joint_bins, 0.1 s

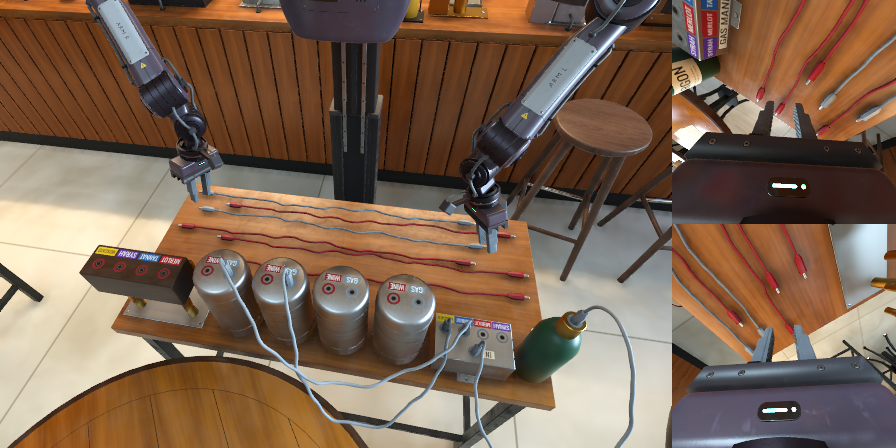R joints 79 69 -120 113 -51 -29 62, 365 -335 154, 14 -12 -98, 89 -41 18, 28. L joints 74 66 -124 105 -42 -39 57, 381 390 117, 22 30 -93, -87 -36 -33, 28. Torso joints 913. Base. Camera 966 160 859, -61 -14 -78, -19 98 -3

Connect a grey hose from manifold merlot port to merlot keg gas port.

126 121 126 124 120 124 129 66 127 120 129 125 112 127 132 66 128 128 128 128
